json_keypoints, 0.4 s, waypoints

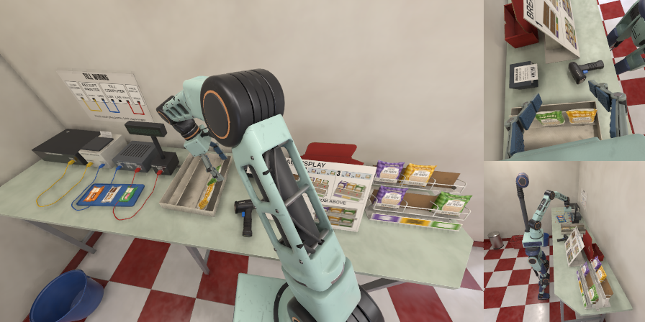R 448 279 245, 4 -47 -88, -100 -8 0, 109. Base. Camera 1 144 726, 71 8 -70, 12 -99 0
{"arm": {"points": [443.0, 335.7, 350.3, 512.2, 284.6, 244.7, 383.9, 273.8, 244.3]}, "base": [0.0, 0.0, 0.000]}

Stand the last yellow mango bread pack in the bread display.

{"arm": {"points": [422.8, 432.5, 290.4, 485.2, 370.5, 185.5, 353.7, 378.4, 185.3]}, "base": [0.0, 0.2, 0.000]}
